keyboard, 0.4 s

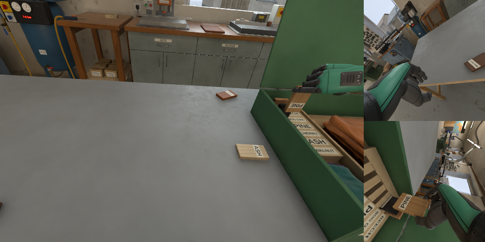R 406 219 462, -3 59 81, -100 2 -5, 33, tips 17 13 124, 16 76 125, 6 45 63, -10 43 56, -22 42 51. L -554 235 -23, -7 99 11, 45 13 -88, 35, tips 15 -22 124, 21 -72 125, 4 -71 125, -13 -72 122, -28 -74 109. Base. Head -20 26. Camera 1207, 5 63 78, 100 -8 0

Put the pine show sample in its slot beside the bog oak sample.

R> d2 f46 w1 x15
